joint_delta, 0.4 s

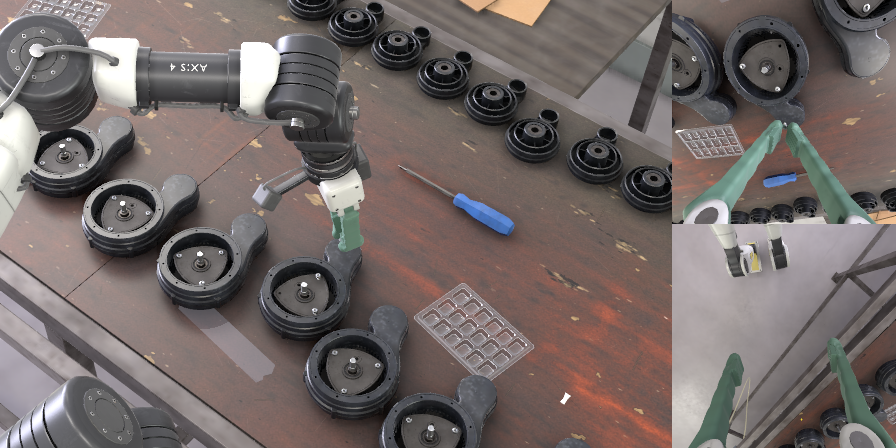R joints 166 -8 -87 94 -83 37 -164, 425 86 195, 0 0 -100, 0 100 0, 124. L joints -15 127 46 74 -74 18 121, 667 600 83, 18 5 -98, -25 97 0, 7. Torso joints 255. Camera 503 -343 1241, 10 64 -77, 99 -12 3

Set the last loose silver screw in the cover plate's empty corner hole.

R501499499498500500499500 L660420385728534500411501
